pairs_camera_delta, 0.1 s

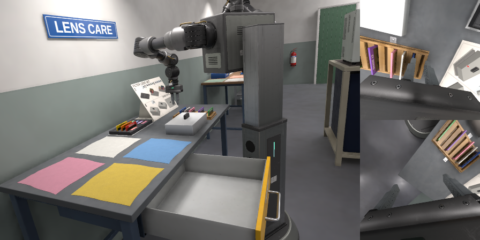R 252 -352 1712, 11 95 28, -85 23 -47, 110. L -30 -118 1616, 10 96 27, -91 -2 40, 22. Base. Camera 1288, -10 -96 -28

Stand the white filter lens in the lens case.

R: position x=+0 y=+1 z=+0 | L: position x=+45 y=-9 z=+23 rotation rx=+0.1 ry=+0.1 rz=-0.1 | base forward=+0 left=+0 turn_left=+0.0
